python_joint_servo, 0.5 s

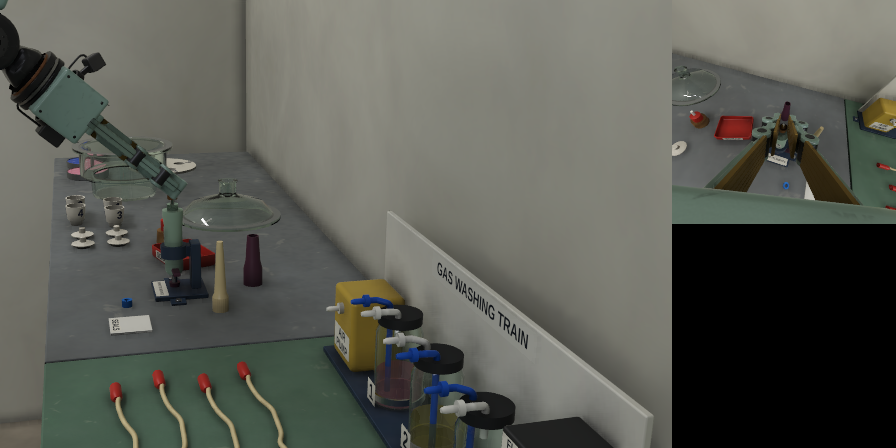R joints 23 45 136 -124 49 1, 558 -459 188, 13 -74 -66, -99 -17 0, 15. Torso joints 226. Camera -846 -320 526, 92 -27 -28, -28 -96 2
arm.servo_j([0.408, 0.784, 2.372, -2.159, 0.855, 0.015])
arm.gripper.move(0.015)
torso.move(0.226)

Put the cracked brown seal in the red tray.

arm.servo_j([0.403, 0.695, 2.345, -2.066, 0.795, -0.121])
arm.gripper.move(0.010)
